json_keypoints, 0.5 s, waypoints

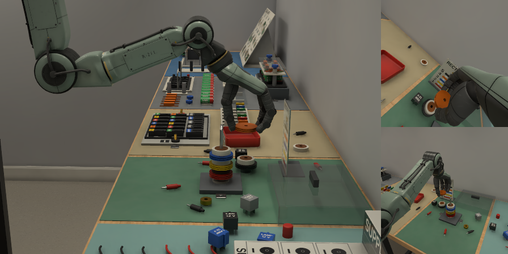R 572 -20 126, -1 0 -100, 100 0 -1, 46, tips 20 24 148, 27 90 150, 5 90 150, -16 85 145. Camera 320 -1326 515, 8 95 -29, 100 -9 0
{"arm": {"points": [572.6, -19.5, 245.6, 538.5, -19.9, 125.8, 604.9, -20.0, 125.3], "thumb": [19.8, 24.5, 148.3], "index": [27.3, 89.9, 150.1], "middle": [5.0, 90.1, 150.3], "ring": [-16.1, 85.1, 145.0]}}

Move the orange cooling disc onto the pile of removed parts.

{"arm": {"points": [573.9, -17.4, 171.6, 548.5, -17.7, 51.6, 599.9, -17.9, 51.7], "thumb": [19.7, 37.4, 146.3], "index": [27.3, 81.9, 149.1], "middle": [5.0, 85.1, 149.3], "ring": [-16.1, 85.4, 145.0]}}
